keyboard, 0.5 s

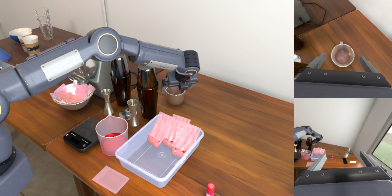R -303 207 155, 85 7 52, 50 -41 -76, 110. L 99 604 976, -12 80 59, 98 0 20, 110. Camera 683, -2 56 83, 100 4 0

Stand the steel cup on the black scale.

L> a3 f28 w14
